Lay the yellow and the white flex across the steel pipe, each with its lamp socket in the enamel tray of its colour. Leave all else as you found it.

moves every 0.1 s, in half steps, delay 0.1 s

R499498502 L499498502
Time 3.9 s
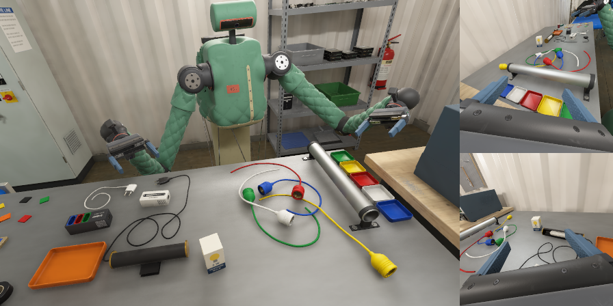C532 R419596397566518427427497432110e381688510 L615602427425533443455538581110e655660559

R499496502 L499494502
R499488502e502492496 L499488502e498492495
R499480502e502482496 L499480502e498482495
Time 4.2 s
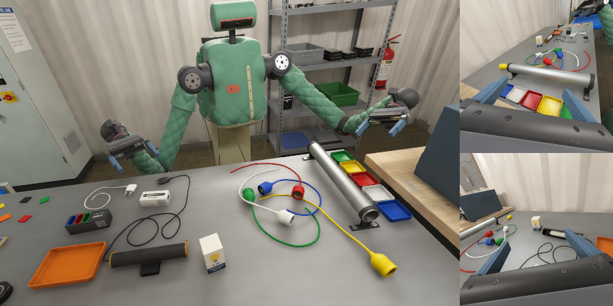C532 R419596397566518427427497432110e381688510 L615602427425533443455538581110e655660559

R498470504e503472499 L499472502e497474497
R498464504e503466499 L498464504e498466495
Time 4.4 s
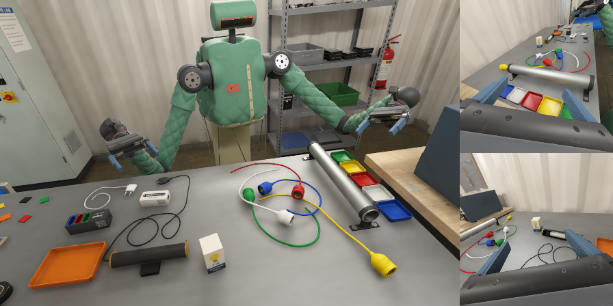C532 R419594397566518427427497432110e381686510 L615600427425533443455538581110e655658559

R499456502e502458496 L498456504e498460495
R499450502e499454493 L501448503e499454491
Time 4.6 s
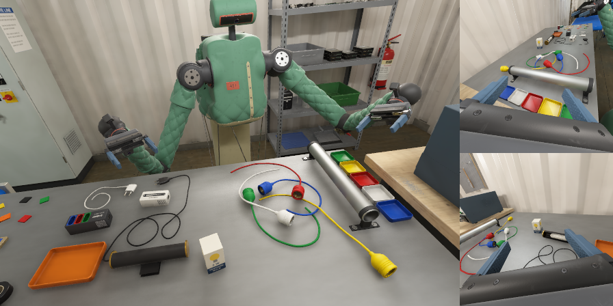C532 R419590397566518427427497432110e381683510 L615596427425533443455538581110e655655559

R499442502e494450489 L502442501e503452488
R499448502e498454490 L499448502e501454492
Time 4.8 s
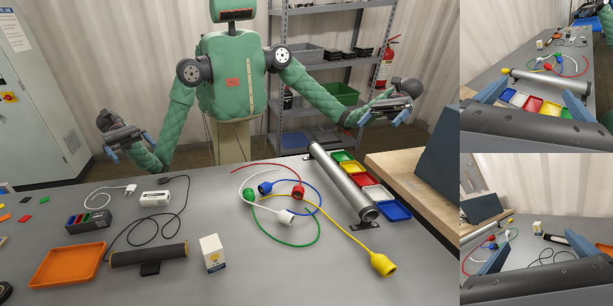C532 R419585397566518427427497432110e381678510 L615591427425533443455538581110e655650558

R499454502e502456496 L499454502e498458495
R499456502e502458496 L499456502e498460495
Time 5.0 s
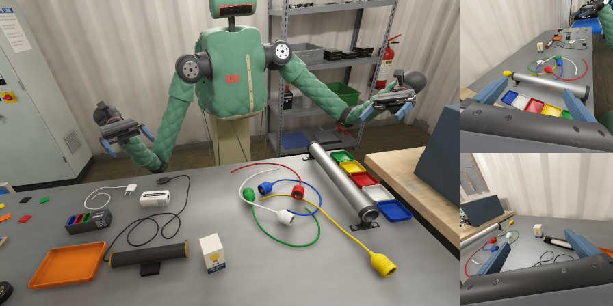C532 R419579397566518427427497432110e380672509 L615585427425533443455538581110e656645558

R499454502e502456496 L499454502e499458493
R499456502e502458496 L498456504e498458495
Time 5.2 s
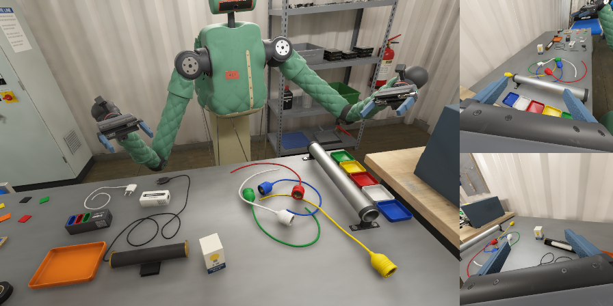C532 R419575397566518427427497432110e380668509 L615581427425533443455538581110e656640558

R499454502e502456496 L499454502e498458495
R498456504e502458496 L499456502e498458495
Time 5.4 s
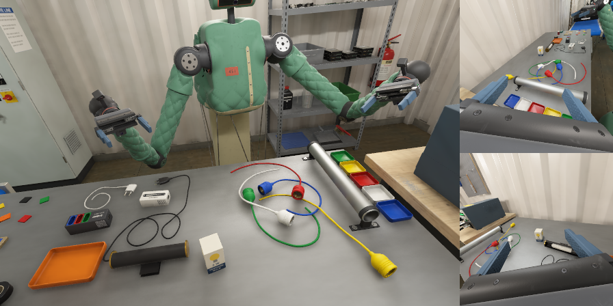C532 R419571397566518427427497432110e380664509 L615577427425533443455538581110e656636558

R498458504e503460497 L499458502e496460494
R499454502e502458496 L498454504e499460493
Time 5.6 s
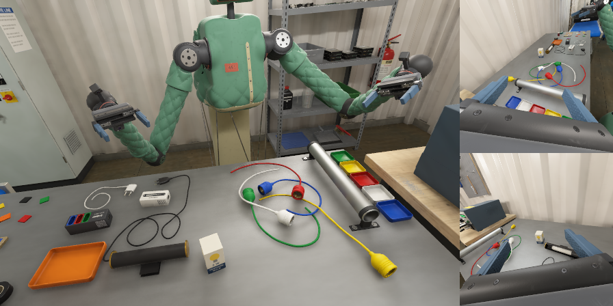C532 R419566397566518427427497432110e380659509 L615572427425533443455538581110e656631558

R499454502e502456496 L501454503e499458493
R499458502e503458499 L501456503e498458495
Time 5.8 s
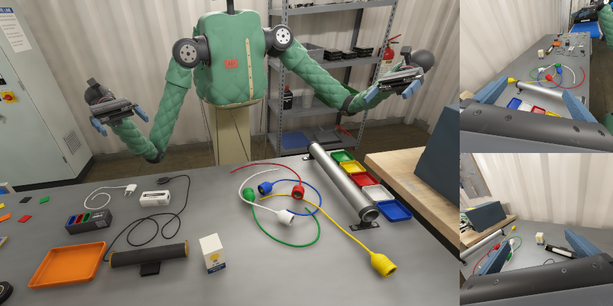C532 R419562397566518427427497432110e380655509 L615568427425533443455538581110e656627558

R499456502e502456496 L499456502e498458495
R499454502e502456496 L499454502e497458492
